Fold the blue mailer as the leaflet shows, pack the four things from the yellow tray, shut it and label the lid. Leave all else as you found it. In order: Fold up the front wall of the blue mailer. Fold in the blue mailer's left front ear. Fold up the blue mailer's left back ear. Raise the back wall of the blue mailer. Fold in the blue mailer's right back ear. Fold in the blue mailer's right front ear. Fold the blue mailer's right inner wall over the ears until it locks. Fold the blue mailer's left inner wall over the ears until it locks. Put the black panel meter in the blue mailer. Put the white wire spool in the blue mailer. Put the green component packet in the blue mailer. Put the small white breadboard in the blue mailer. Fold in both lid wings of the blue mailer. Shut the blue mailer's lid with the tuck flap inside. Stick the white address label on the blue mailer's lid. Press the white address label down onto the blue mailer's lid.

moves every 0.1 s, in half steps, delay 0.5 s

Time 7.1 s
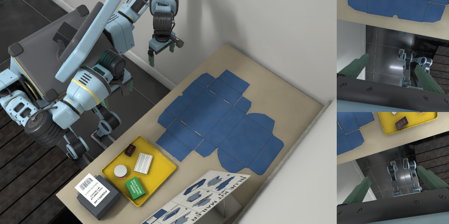C559 R460783432500600499430499429110e411743375 L502790491500600501429500429110e500741568

hold
R500496500e506506500 L500496500
R499484502e511510498 L500484500e493480502
R499468502e515506501 L499468502e489462502
R498456499e514496503 L499456502e487452502
R498452499e511486506 L500452500e489450501
R500456500498500499500e508482507 L500454500498500499500e491452501
R502456501e506476506 L500454500e491452501
R500458500e502474505 L500458500e494452500
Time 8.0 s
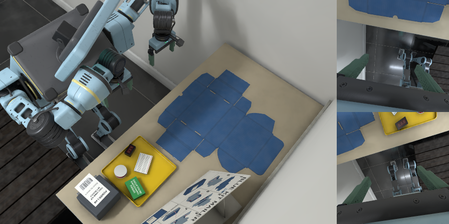C559 R460779433500600499430499429110e413744375 L502786492500600501429500429110e499736568

R500458500e501472504 L500460500e494452498
R501458498e501472504 L500458500e494452498
R500458500e502472505 L500458500e494452498
R500460500e502474505 L500460500e494452498
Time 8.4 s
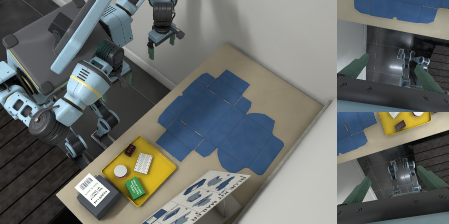C559 R460769433500600498430499429110e415740377 L502776492500600500429500429110e496726569

R500466500e501476503 L500466500e497452497
R501478498502500501500e502484501 L501476498502500501500e499458496
Re504500501 Le501478496
hold
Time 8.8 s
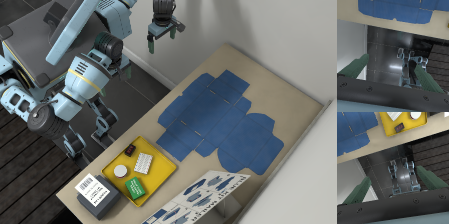C559 R460758433500600499430499429110e415734378 L502766492500600500429500429110e495715569

hold
R499498502
L500498500
hold
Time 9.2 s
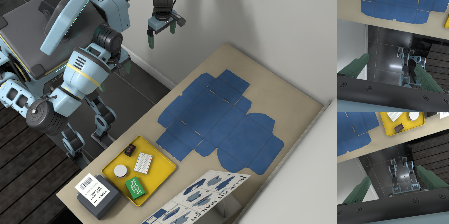C559 R460754432500600499430500429110e416731378 L502762491500600501429500429110e495707568

L502500501
L503500503
L505500504497502501500
L508500507496504501500e496508511
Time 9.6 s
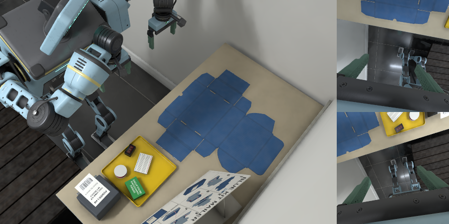C559 R460755432500600499430499429110e416732378 L502762491500600501429500429110e495707568

L509500510496504501500e493508514
L511500510496504501500e494512517
L515502512493506502500e497518520
L516504514493506502500e497522522
L516506514493508502500e498526525
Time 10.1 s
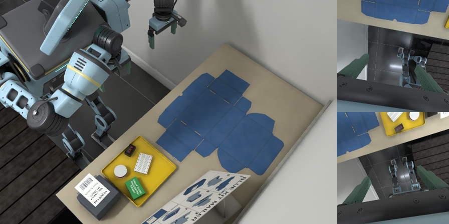C559 R460755432500600499430499429110e416732378 L503762492499600499428499430110e495709569

L518508515490510503500e498530525
L520508515489512502500e497534527
L518512515489514502500e498538525
L519516513489516502500e501540522
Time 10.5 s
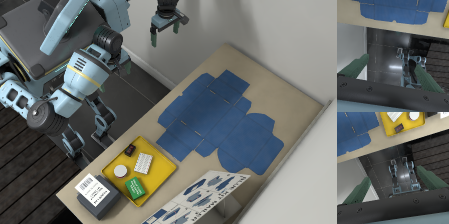C559 R460754432500600499430499429110e416731378 L505762494498600495426495433110e494712574

L518518510489518502500e504542520
L516520508489520502500e507546517
L516522503487524502500e508548513
L515524499487526502500e511550510
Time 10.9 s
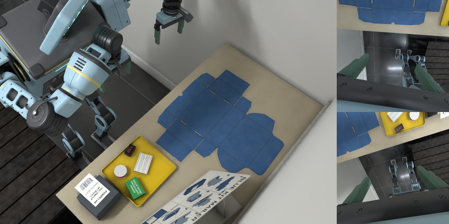C559 R460755432500600499430500429110e416732378 L509764497495599488421489440110e493720579

L514526496487528502500e515552505
L511528491487530500500e519552500
L510530484486534497500e521550495
L508530477486536497500e525550490
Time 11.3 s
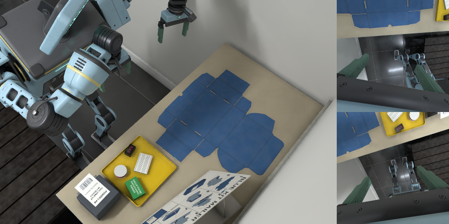C559 R460755432500600499430499429110e416732378 L513769499490597478412481456110e495730583

L507528475489538496500e527542484
L504526470489538496500e531538477
L503526467489540494500e532534475
L502524465490542492500e531526471
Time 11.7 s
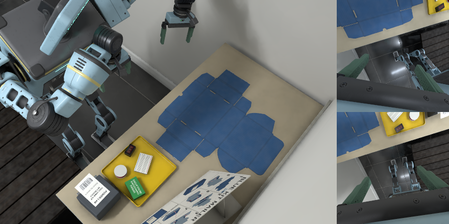C559 R460754432500600499430499429110e416732378 L516774498485595472406477475110e498741583

L500524464493542491500
L499520461493544489500
L499516461494544487500
L500514464496542486500
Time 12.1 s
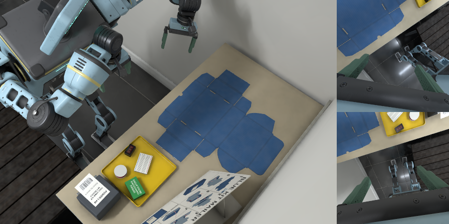C559 R460754432500600499430499429110e416732378 L517780491478592468403480510110e505750579

L501512466499542485500
L502510469499542485500e526498460
L503508472501540485500
R500500500 L504506476501538484500e519476469
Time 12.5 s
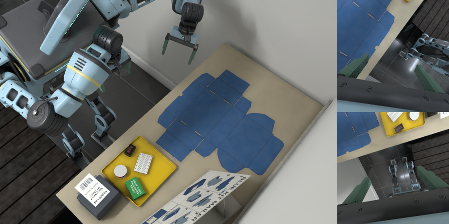C559 R460754432500600499430499429110e416732378 L517784484475592471409487538110e512755571

L503508478503538484500
L508500482504536482500
L509502486505532485500
L512500489505528485500e510466478
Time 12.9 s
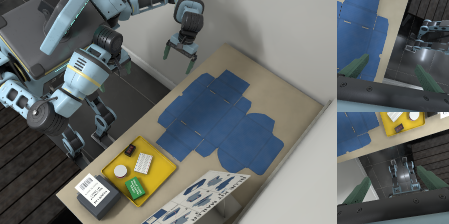C559 R460754432500600499430499429110e416731378 L518787477476594477424497565110e518756561

L513498492507526486500
L515494494507524486500
L512498496506522487500
L515496499506520489500
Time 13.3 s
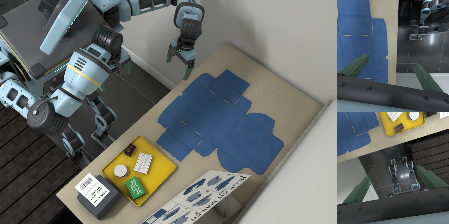C559 R460754432500600499430499429110e416732378 L519788473483597485445503583110e521754554

L513496500506516489500
L512494502505514491500
Re501500498 L508494501504512493500e480388502
L508496501504508493500e478384507
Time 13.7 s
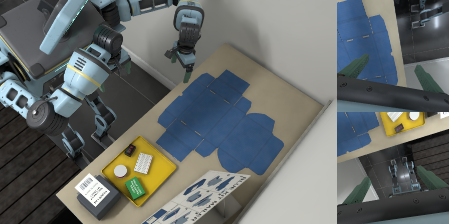C559 R460754432500600499430499429110e416731378 L522787471492599493464503593110e523749550

L511496506504506493500e479404505
L511496510
hold
hold
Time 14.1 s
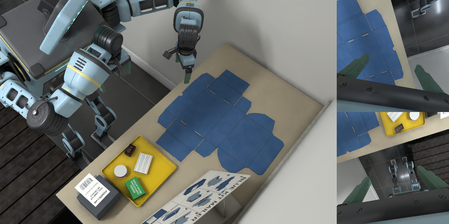C559 R460754432500600499430499429110e416731378 L524787471497600497474502597110e523746547

hold
hold
hold
B504503504
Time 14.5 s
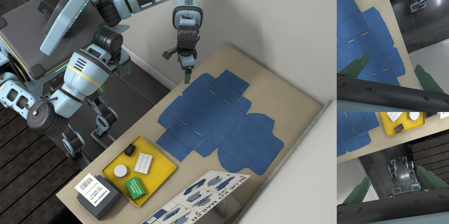C559 R460754432500600499430499429110e416732378 L525786471500600500478500598110e521734548

B515510515
L504502499 B529518528
B538525538
B540527540
B535523534
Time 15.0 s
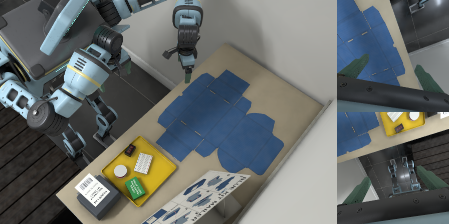C559 R461754433500600499430500428110e417732378 L525786472500600500478500597110e521734549

B523515523
R492496499500500500500 B509506510
hold
hold
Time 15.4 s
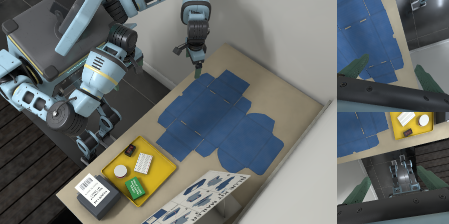C559 R484755437500600499438499422110e445732379 L545786482500600500468500595110e531734558

hold
hold
R502502501
hold
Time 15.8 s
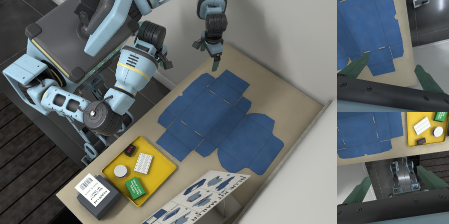C559 R494755440499600499441499419110e457732380 L552786488499600500464500593110e535734563

hold
hold
R507508498 L496506501500498500460
R535540491497500497500e491488495 L473534499500482500460e504524506
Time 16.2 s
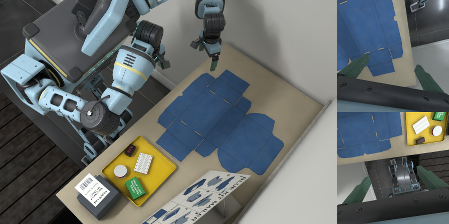C559 R493754440500600499441499419110e456732380 L551786487500600500464500593110e535734563

R565578482494502494500e487472495 L448566497500466500460
R582594476494504492500e499488504 L436582497500460500460
R587598475494504492500e514522509 L434582496500458500460
R585600474494502492500 L436582497500458500460
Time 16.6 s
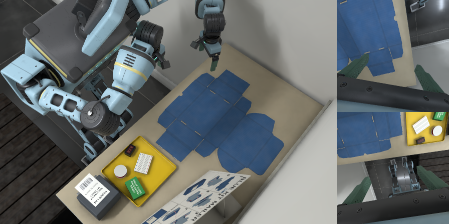C559 R493755440500600499441499419110e456732380 L551786487500600500463500593109e535734563

R584600476493502491500 L439580498500460500460
R584600476493502491500 L454578499499470502463
R584598478493502491500 L471574498499482502500
R584598476493502491500 L485572499500492500500
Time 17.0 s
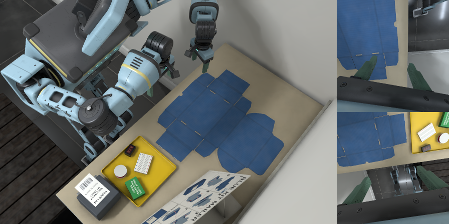C559 R506771436503600495439498420110e456731380 L540800487500600500443500582059e536740563

R584598476494502492500 L496564501e511516487
R573600479494502492500 L499538502
R558598484494502494500 L502512501
R534592493
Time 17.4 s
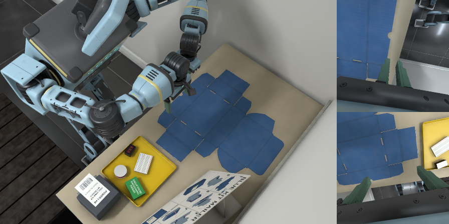C559 R526794430509599490438498422110e462742386 L528819486500600500423500564000e539745560

R513582498
R504550501
R502516501
hold
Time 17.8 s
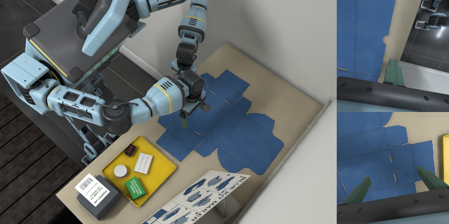C559 R542815425513598485437497423110e468754395 L527828486500600500422500563000e540747558

hold
R491516495
R484530490
R486532491
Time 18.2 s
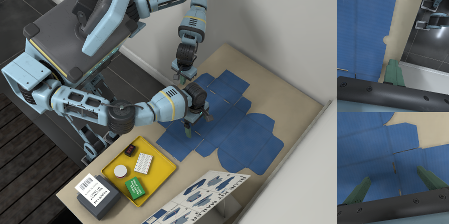C559 R544827425514598485437497423110e468761398 L527828486500600500422500563000e540747558

R494524498
R500520500
R501516503
R506516508500500500500
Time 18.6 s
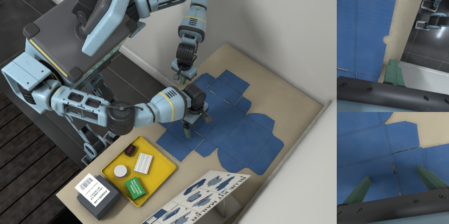C559 R542830424514598485436497423110e468762396 L527828486500600500422500563000e540747558

R509514518
R511514523
R512514525
R508514520497498503500
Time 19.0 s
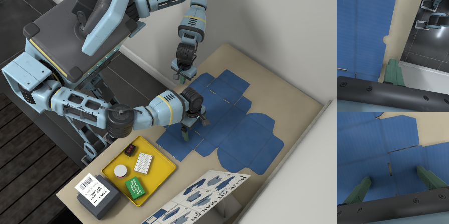C559 R541833424515598486437499423109e467764395 L527828486500600500422500563000e540747558

hold
hold
hold
R497516503 L508516503
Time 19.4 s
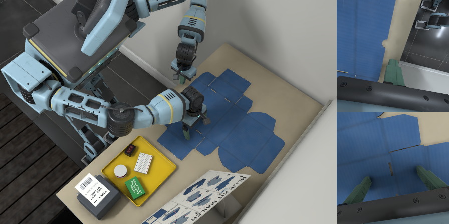C559 R544833428516598486436499423109e468765399 L527828486500600500422500563000e540747558

R497520503 L511530504500502500500
L509530505e500522506
L504522501e500524506
L502518501
L503514499
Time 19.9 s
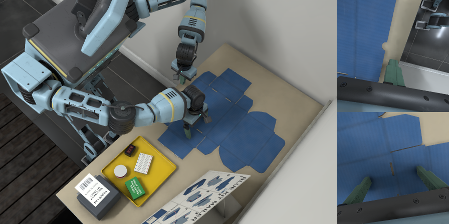C559 R544833428516598486436499423109e469765400 L528829486500600500422500563000e540748558

L503510499
hold
hold
R497530503 L511506493
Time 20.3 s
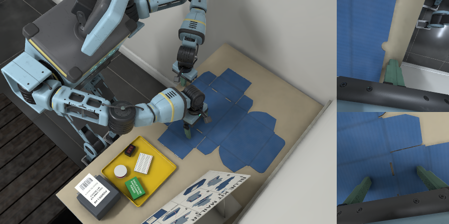C559 R544833428516598486436499423109e469765400 L528834487500600500423500564000e540752558

R497540503 L517504487
R497542503 L521502482
L520502486
L513502492
hold
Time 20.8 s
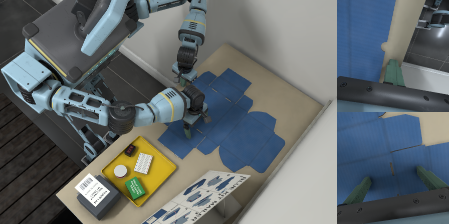C559 R544833428517598486436499423109e469765400 L529834487500600501423499564000e541752558

L510502497498500499500
hold
hold
L510496495
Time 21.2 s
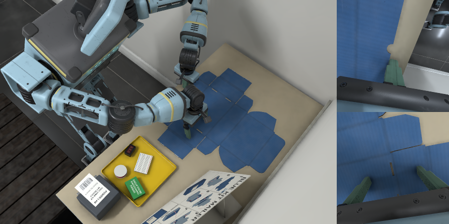C559 R544833428517598486436500423109e469765400 L531834485500600501423499564000e542752555

L513488494
L515480493
L516476491
L517472489
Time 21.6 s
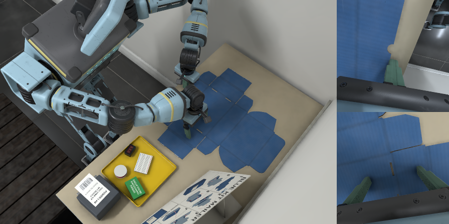C559 R544833428517598486436500423109e469765400 L531834485500600500423500564000e541752556

L517468487
L522466484
L525466483
L529468478
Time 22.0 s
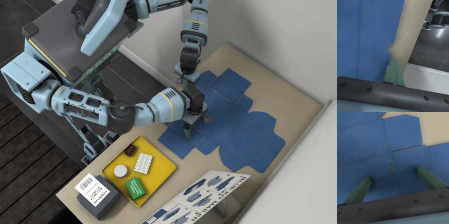C559 R544833428517597485436500423109e469765400 L531831484499600501423499564000e541751556

L532474475e505482487
L538480471e505484480
L545486469e505486479
L558494473
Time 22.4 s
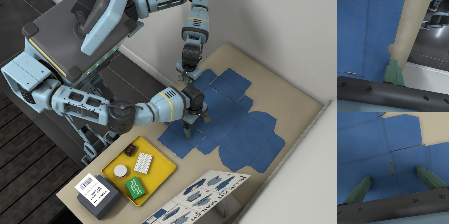C559 R544833428517597485436500423109e469765400 L533825483499600501423499564000e541748556

L570502482
L576508488
L577514493
L573524496
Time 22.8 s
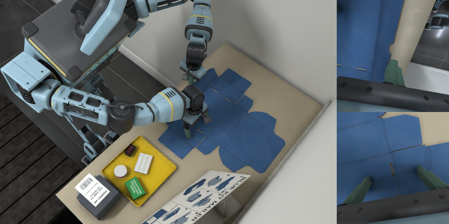C559 R544833428517597485436500423109e469765400 L538818479499600501423499564000e542745552

L566530498
L544522500
hold
hold
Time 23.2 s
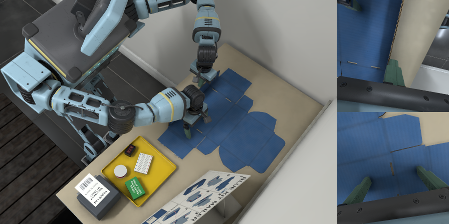C559 R544833428517598486436500423109e469765400 L550818475499600500423500564000e543746549

L508504501
L507502504
L504492531
L497484563501500498500e479492561
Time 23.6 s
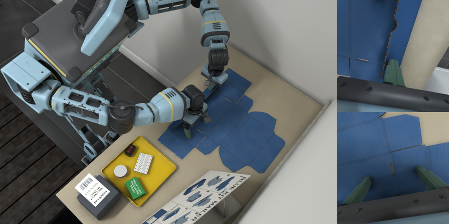C559 R544833428517598486436500423109e469765400 L560822475499600500423500564000e544748547

L486490584503500492500
L474504593503500484540
L465518602503500478500
L465528602505502474540
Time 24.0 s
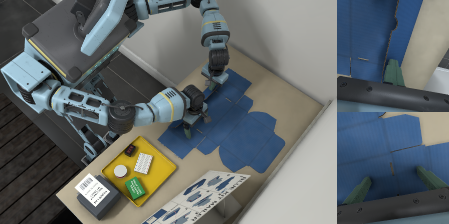C559 R544833428517598486436500423109e469765400 L560822476500600499423500564000e543747550

L484542577500502477536
L508548545494502481500
L533538507488502492500
L550522477484502503500
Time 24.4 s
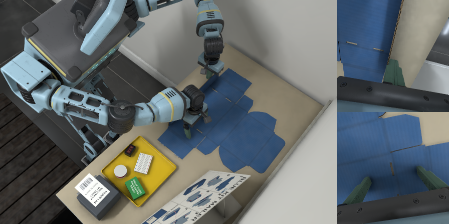C559 R544833428517598486436500423109e469765400 L554821497511599501424508564020e534750570

L555510464483500511500
L548504459485500514500
L537502455494500513500
L526500454504500512524e542480445
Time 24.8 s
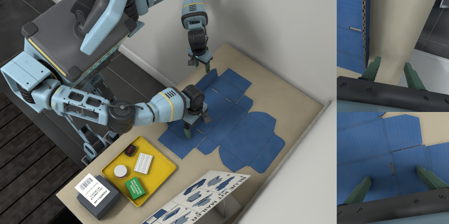C559 R544833428517598486436500423109e469765400 L553828508525597498426520565056e525755582

L507500454511500517500e543478437
L490498456514500520537e540478433
L475498457515500518500
L464496458512500515500
